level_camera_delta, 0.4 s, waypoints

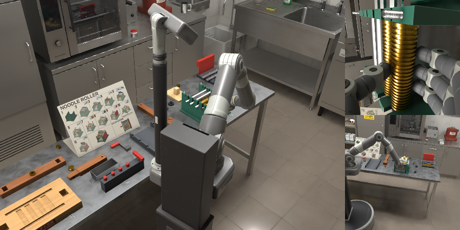R 260 1152 1703, -59 50 63, 35 87 -36, 33, tips 0 -29 175, 30 28 178, 0 28 179, -30 27 178. Base. Camera 2115, 0 59 81, 100 -1 0

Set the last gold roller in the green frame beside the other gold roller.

R502498498500500500504t500498500i500502500m500502500r500502500
